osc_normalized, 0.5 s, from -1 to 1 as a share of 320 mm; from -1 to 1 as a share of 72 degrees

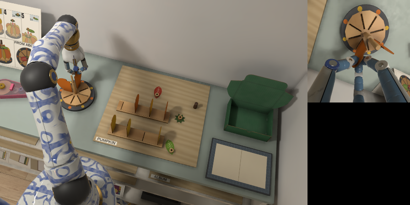R 555 207 119, -5 -1 -100, -1 100 -1, 0, tips 0 -9 146, 5 3 146, -6 3 145. Base. Camera -142 -243 1145, 53 8 -85, 25 -97 7

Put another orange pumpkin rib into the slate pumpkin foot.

[0.000, -0.001, -0.035, 0.000, 0.000, 0.000, 0.85, 0.000, 0.000, 0.000, 0.000, 0.000, 0.000, 0.000, 0.000, 0.000, 0.000, 0.000, 0.000]
